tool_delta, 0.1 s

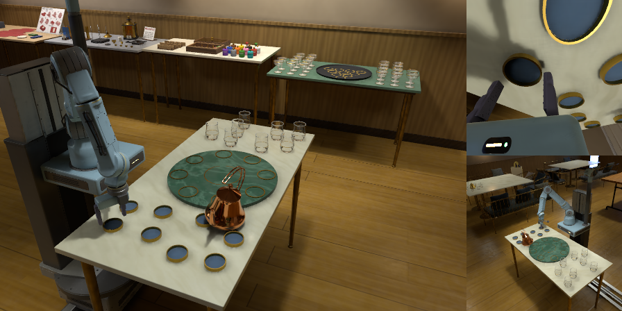R -385 785 1047, 1 100 0, 80 -1 60, 72. Base. Camera 827, 0 47 88, 100 0 0

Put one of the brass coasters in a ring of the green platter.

R499497510500500500500 B500500500
